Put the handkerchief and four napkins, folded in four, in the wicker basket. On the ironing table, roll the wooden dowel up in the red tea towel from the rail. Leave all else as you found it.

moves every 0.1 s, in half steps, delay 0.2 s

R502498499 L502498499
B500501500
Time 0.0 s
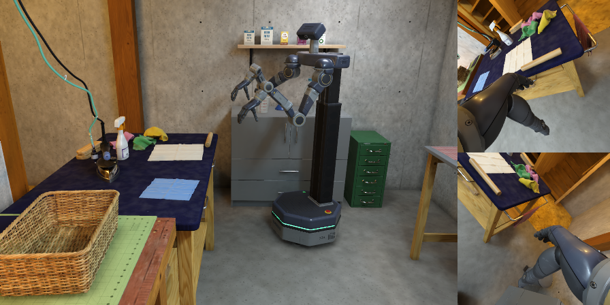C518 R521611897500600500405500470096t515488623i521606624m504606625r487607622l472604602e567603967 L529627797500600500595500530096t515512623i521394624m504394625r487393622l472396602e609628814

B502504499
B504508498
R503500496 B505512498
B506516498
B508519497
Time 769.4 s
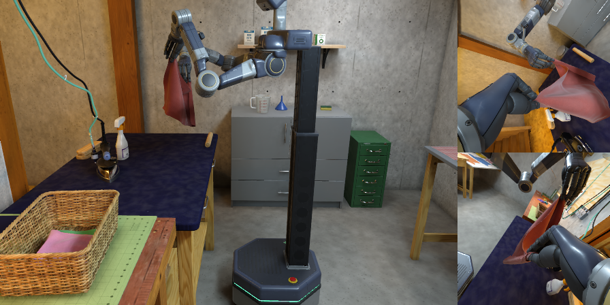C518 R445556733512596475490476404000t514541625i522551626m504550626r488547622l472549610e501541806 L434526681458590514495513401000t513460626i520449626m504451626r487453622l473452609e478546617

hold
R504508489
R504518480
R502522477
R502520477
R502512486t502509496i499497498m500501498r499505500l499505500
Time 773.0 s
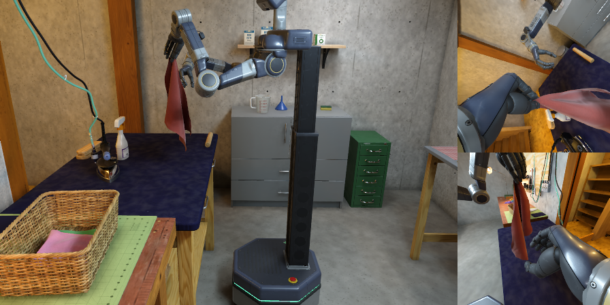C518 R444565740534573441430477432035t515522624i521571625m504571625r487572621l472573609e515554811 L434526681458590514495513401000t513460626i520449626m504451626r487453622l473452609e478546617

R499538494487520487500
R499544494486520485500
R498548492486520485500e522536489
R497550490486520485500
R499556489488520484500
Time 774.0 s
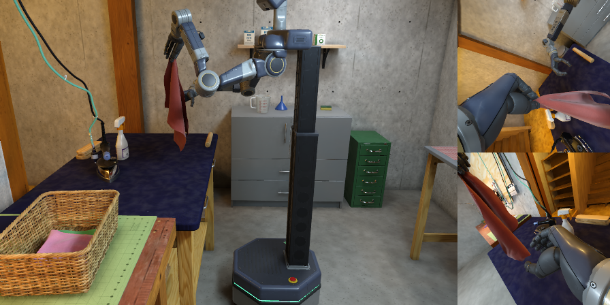C518 R442593734524544413406489469035t515522624i521571625m504571625r487572621l472573609e530578803 L434526681458590514495513401000t513460626i520449626m504451626r487453622l473452609e478546617

R498578479488520484500
R497576477488518486500e515536462
R499546485492512493500
R502514495
hold
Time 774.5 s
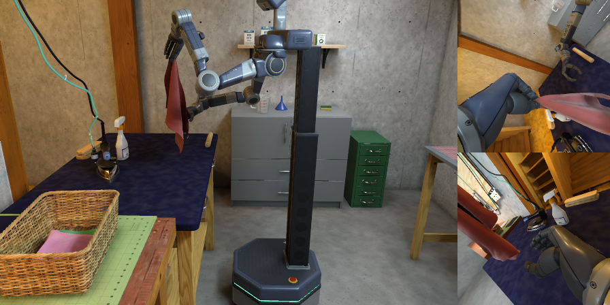C518 R440612729514531406401500486035t515522624i521571625m504571625r487572621l472573609e535588794 L434526681458590514495513401000t513460626i520449626m504451626r487453622l473452609e478546617

hold
hold
hold
R502496499
hold
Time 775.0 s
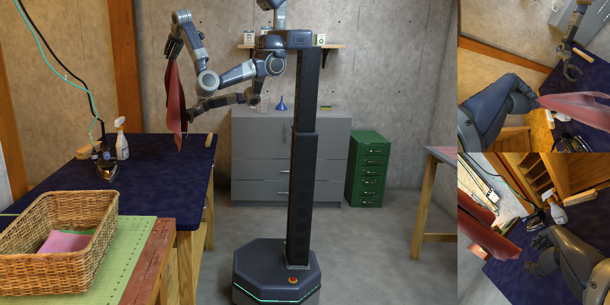C518 R440612729513531406401500486035t515522624i521571625m504571625r487572621l472573609e535588794 L434526681458590514495513401000t513460626i520449626m504451626r487453622l473452609e478546617

hold
hold
R503498501
hold
hold
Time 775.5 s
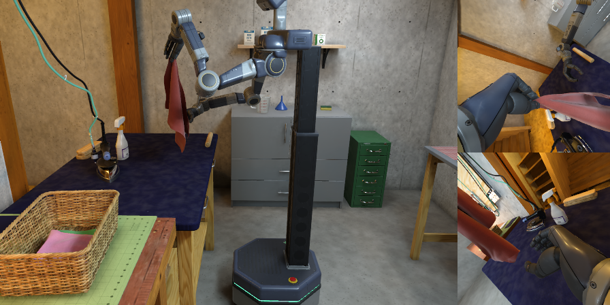C518 R440611729513531406401500486035t515522624i521571625m504571625r487572621l472573609e535588794 L434526681458590514495513401000t513460626i520449626m504451626r487453622l473452609e478546617

hold
hold
hold
hold
hold
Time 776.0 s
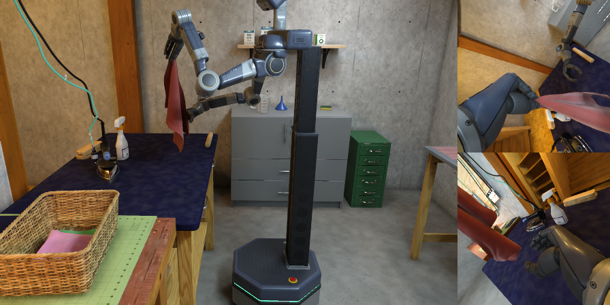C518 R440611729513531406401500486035t515522624i521571625m504571625r487572621l472573609e535588794 L434526681458590514495513401000t513460626i520449626m504451626r487453622l473452609e478546617

hold
hold
hold
hold
hold
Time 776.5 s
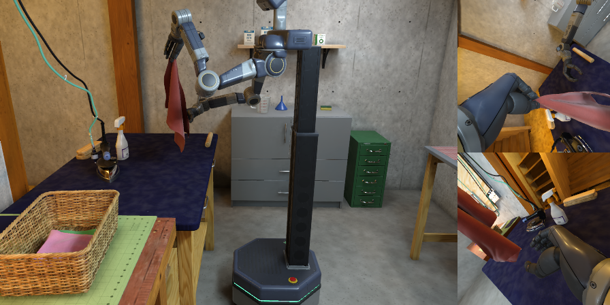C518 R440611729513531406401500486035t515522624i521571625m504571625r487572621l472573609e535588794 L434526681458590514495513401000t513460626i520449626m504451626r487453622l473452609e478546617

hold
hold
hold
hold
hold
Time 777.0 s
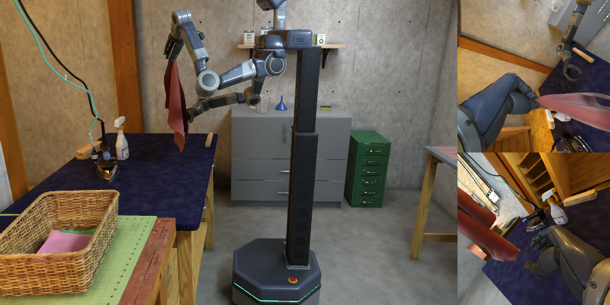C518 R440611729513531406401500486035t515522624i521571625m504571625r487572621l472573609e535588794 L434526681458590514495513401000t513460626i520449626m504451626r487453622l473452609e478546617

hold
hold
hold
hold
hold
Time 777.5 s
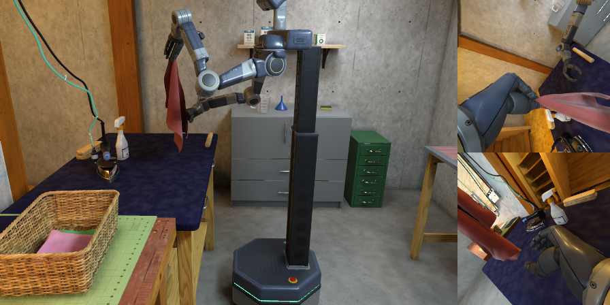C518 R440611729513531406401500486035t515522624i521571625m504571625r487572621l472573609e535588794 L434526681458590514495513401000t513460626i520449626m504451626r487453622l473452609e478546617

hold
hold
hold
hold
hold
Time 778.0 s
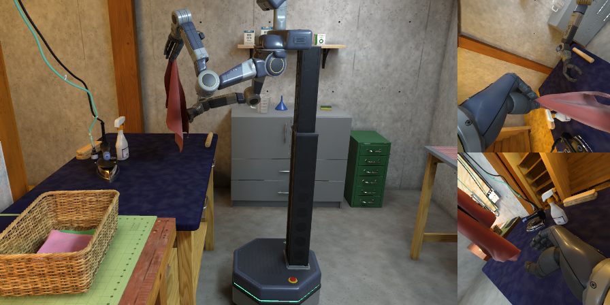C518 R440611729513531406401500486035t515522624i521571625m504571625r487572621l472573609e535588794 L434526681458590514495513401000t513460626i520449626m504451626r487453622l473452609e478546617

hold
hold
hold
hold
hold
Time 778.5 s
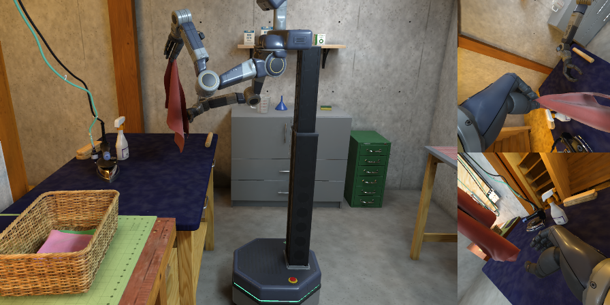C518 R440611729513531406401500486035t515522624i521571625m504571625r487572621l472573609e535588794 L434526681458590514495513401000t513460626i520449626m504451626r487453622l473452609e478546617

hold
R504500498500506500500 L500498504502486499500
R505502497499512498500 L497498508503474501500e502498495
R507502496499514498500 L498500510503470501500
R507500496500516500500l500501500 L498498510503468501500
R505500497499516503500 L496498511503470501500
R505502497498514501500 L495498512504470500500
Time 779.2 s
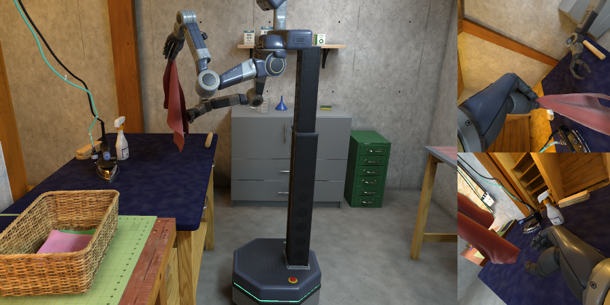C518 R440612728503530405400500497035t515522624i521571625m504571625r487572621l472573609e541590792 L432526683456589506517515403000t514460626i520449626m504452626r487453622l473452609e478546617

R505504497500514500500 L495500512504468500500
R505502497500514500500 L496498511503470501500
R505502497500514500500e522506494 L496498511503470501500
R505502497500516500500r500501500 L496498511503468501500
R505500497500516500500 L496500511503470501500
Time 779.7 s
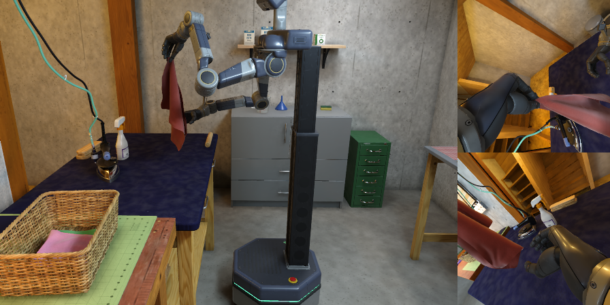C518 R440613728490530405401500511035t515522624i521571625m504571625r487572621l472574609e548593788 L430526686455589496545518412000t514460626i520449626m504452626r487453622l473452609e477544619

R505500497498514501500 L495498509503470501500
R507502496498514501500 L495498509503470501500
R507502496500514500500 L495500509504470500500e492480520
R505502497500514500500 L496500511504468500500e491478522
R504502496500514500500 L495498512503468501500e490478525
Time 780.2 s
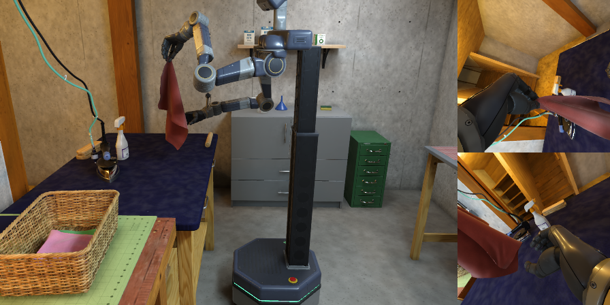C518 R441614728476529407403500525035t515522624i521571625m504571625r487573622l472574609e555595784 L428526688458590485568520430000t514460626i520448626m504452626r487453622l473452609e475540623

R504502496500516500500 L495498512502470499500
R505500497498516501500i500501500m500501500e510494506 L494498510503470501500
R505502497498514501500 L495500509503470501500
R505502497500514500500 L495498509503470501500i500513495
R506502495500514500500 L495498509503470501500
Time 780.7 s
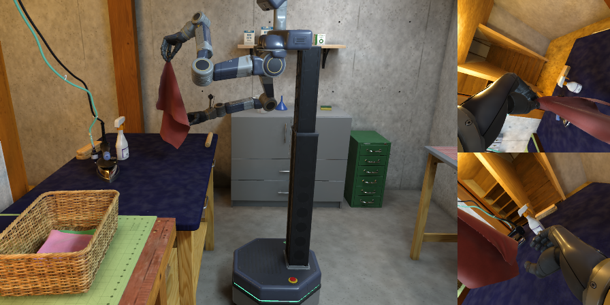C518 R441614727462528412408500539035t515522624i521572625m504572625r487573622l472574609e559594785 L426526691464590476586522454000t514460626i520448626m504452626r487453622l473452609e472534631

R506502495500514500500 L494500510503470501500
R504502496498514501500 L494498510503468501500
R504500496498514501500e473478536 L495498509502470499500
R505500497500510500500 L500498504502484499500
hold
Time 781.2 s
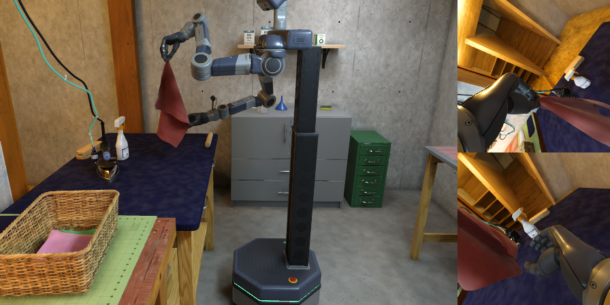C518 R441615726450527418414500552036t515522624i521572625m504572625r487573622l472574609e555589794 L424526694472591469596523482000t515459626i522449626m504452626r487453622l473452609e471529641

L503500496
hold
hold
hold
hold
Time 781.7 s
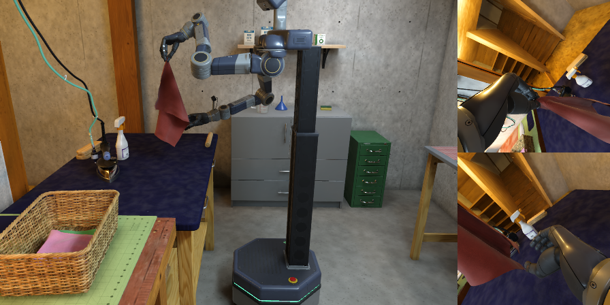C518 R442615726449528418415500553036t515522624i521572625m504572625r487573622l472574609e554588795 L424526694473591469596523483000t515459626i522449626m504452626r487453622l473452609e471529642

R502500499
hold
hold
hold
hold
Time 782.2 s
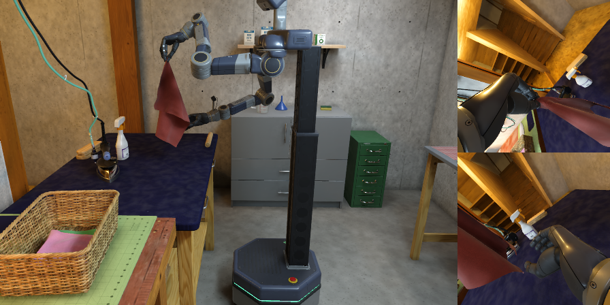C518 R442615726449528418415500553036t515522624i521572625m504572625r487573622l472574609e554588795 L424526694473591469596523483000t515459626i522449626m504452626r487453622l473452609e471529642

hold
hold
hold
hold
hold
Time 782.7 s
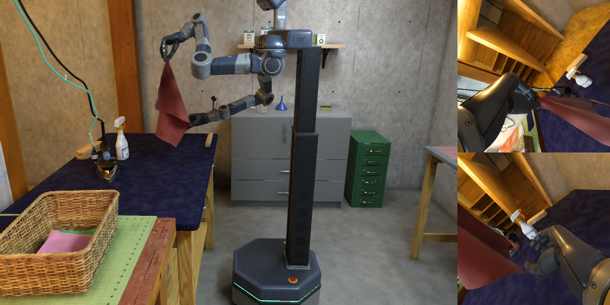C518 R442615726449528418415500553036t515522624i521572625m504572625r487573622l472574609e554588795 L424526694473591469596523483000t515459626i522449626m504452626r487453622l473452609e471529642

hold
hold
hold
hold
hold
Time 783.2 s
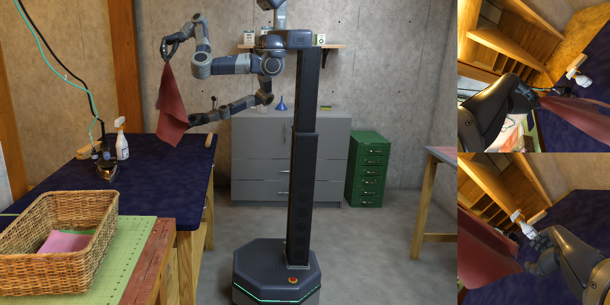C518 R442615726449528418415500553036t515522624i521572625m504572625r487573622l472574609e554588795 L424526694473591469596523483000t515459626i522449626m504452626r487453622l473452609e471529642

hold
hold
hold
hold
hold
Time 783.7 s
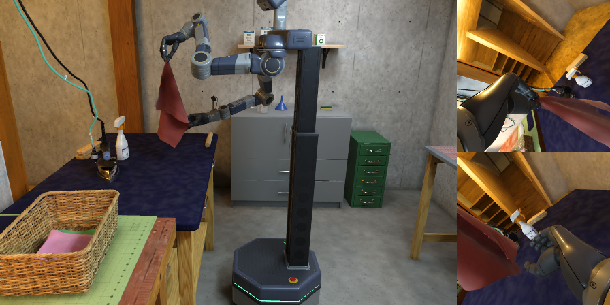C518 R442615726449528418415500553036t515522624i521572625m504572625r487573622l472574609e554588795 L424526694473591469596523483000t515459626i522449626m504452626r487453622l473452609e471529642

hold
hold
hold
hold
hold
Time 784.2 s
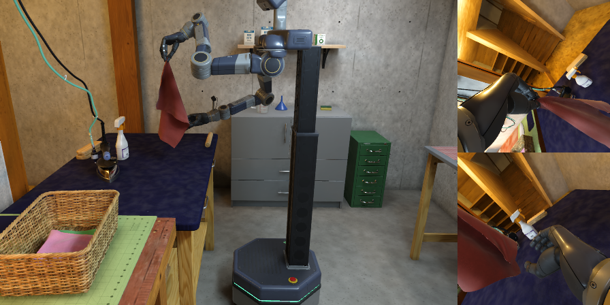C518 R442615726449528418415500553036t515522624i521572625m504572625r487573622l472574609e554588795 L424526694473591469596523483000t515459626i522449626m504452626r487453622l473452609e471529642

hold
hold
hold
hold
hold
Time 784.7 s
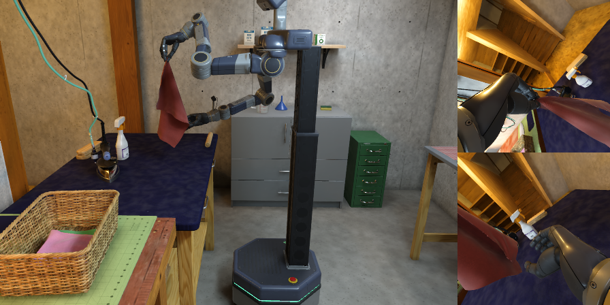C518 R442615726449528418415500553036t515522624i521572625m504572625r487573622l472574609e554588795 L424526694473591469596523483000t515459626i522449626m504452626r487453622l473452609e471529642

hold
hold
hold
hold
hold
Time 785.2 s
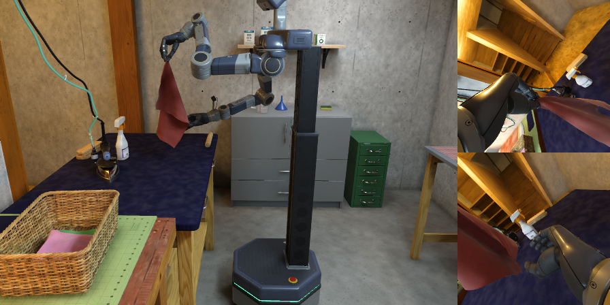C518 R442615726449528418415500553036t515522624i521572625m504572625r487573622l472574609e554588795 L424526694473591469596523483000t515459626i522449626m504452626r487453622l473452609e471529642

hold
hold
hold
hold
hold
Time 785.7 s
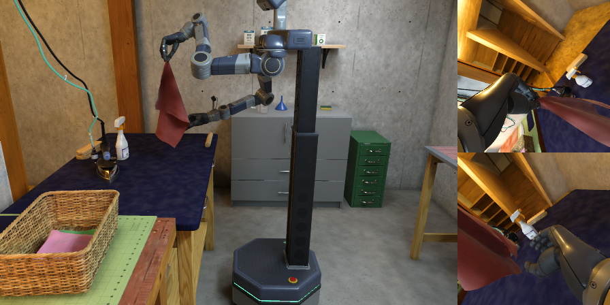C518 R442615726449528418415500553036t515522624i521572625m504572625r487573622l472574609e554588795 L424526694473591469596523483000t515459626i522449626m504452626r487453622l473452609e471529642

hold
hold
hold
hold
hold
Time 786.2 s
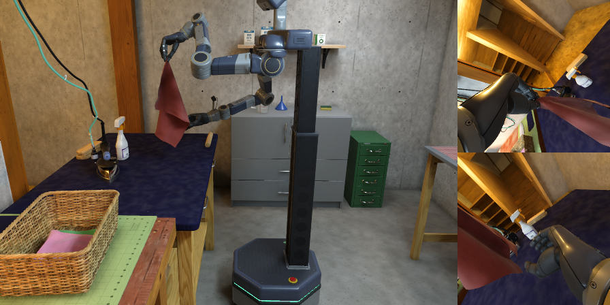C518 R442615726449528418415500553036t515522624i521572625m504572625r487573622l472574609e554588795 L424526694473591469596523483000t515459626i522449626m504452626r487453622l473452609e471529642

hold
hold
hold
hold
hold
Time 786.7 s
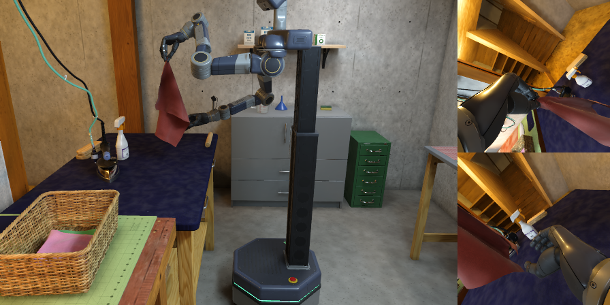C518 R442615726449528418415500553036t515522624i521572625m504572625r487573622l472574609e554588795 L424526694473591469596523483000t515459626i522449626m504452626r487453622l473452609e471529642

R495502485500506500500i500499500m500499500r500499500
R486504471500514500500t500504500l500499500
R484506468500518500500t500501500i500498500m500498500
R485504469500518500500t500504500i500499500r500498500l500498500
R486504471500516500500t500500501i500498500m500498500
R486504471500516500500t500503500i500499500r500498500l500498500
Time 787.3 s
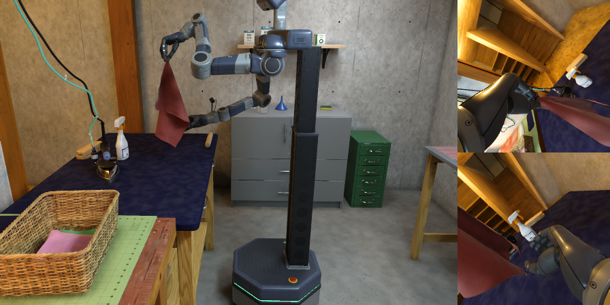C518 R437616720440527425422500563032t515524624i521571625m504571625r487571621l472573609e549592790 L424526694473591469596523483000t515459626i522449626m504452626r487453622l473452609e471529642

R485502474501518502500t500499500i500498500
R484502477501516502500m500499500
R482502478500510500500t500499500
R481502480
R481500480
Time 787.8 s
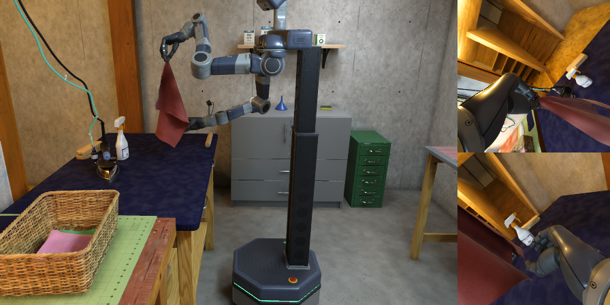C518 R432618714430527434431500573030t515524624i521569625m504569625r488569621l472571609e547599775 L424526694473591469596523483000t515459626i522449626m504452626r487453622l473452609e471529642

R480500483
R481500485
R481500485e483506475
R482502486e469500495
R483500488e461494510
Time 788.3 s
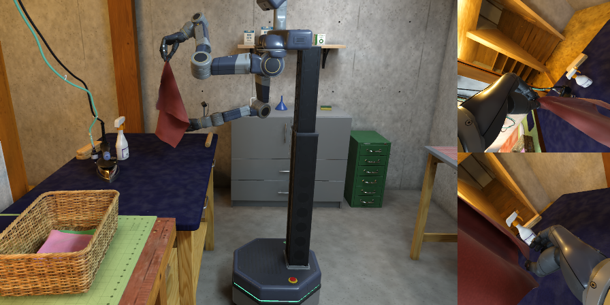C518 R425618709430527434431500573029t515525624i521569625m504569625r488569621l472571609e545602764 L424526694473591469596523483000t515459626i522449626m504452626r487453622l473452609e471529642

R488496495
R497496499
hold
hold
hold
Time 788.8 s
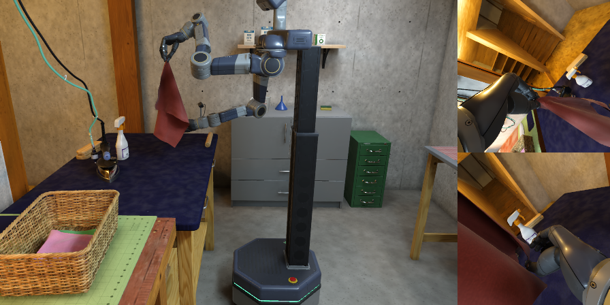C518 R422618707430527434432500573029t515525624i521569625m504569625r488569621l472571609e540601765 L424526694473591469596523483000t515459626i522449626m504452626r487453622l473452609e471529642

hold
hold
L502498499500498500500
hold
hold
